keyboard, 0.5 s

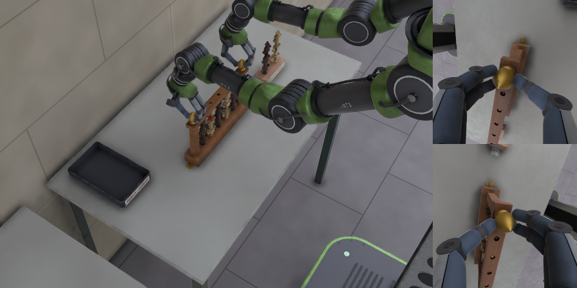R 83 1257 1345, 25 96 -8, 93 -26 -26, 21, tips 0 -20 145, 12 18 146, -12 18 146. L -73 1259 1113, 23 96 -13, -84 26 47, 21, tips 0 19 145, 12 -19 147, -12 -18 146. Base. Camera 1481, 0 78 62, 100 0 0

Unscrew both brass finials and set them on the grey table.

R> d1 r1 x17 thumb 0 16 -8 index 0 -15 -7 middle 0 -15 -6 L> x17 thumb 0 -12 -8 index 0 12 -5 middle 0 10 -5
